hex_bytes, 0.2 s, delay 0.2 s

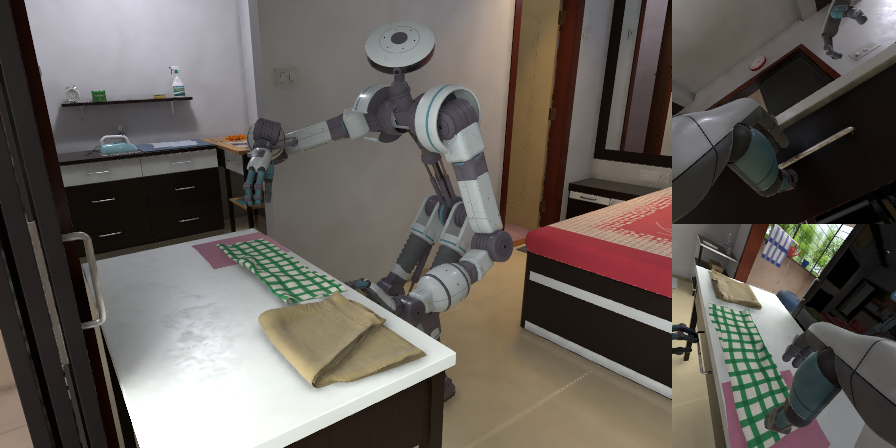R -252 370 1462, -4 98 -17, -20 -18 -96, 90, tips 21 3 153, 30 113 154, 5 113 154. L -6 648 1238, -84 18 -51, 15 98 11, 41, tips 22 -28 153, 30 -89 154, 6 -89 154. Base. Camera 1394, -1 30 95, 100 3 0

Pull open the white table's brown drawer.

8008008008008008003E88008008008008008008008008007F37FA80D816805802BB78047F27FA80080D80A7F581D7FF800800800
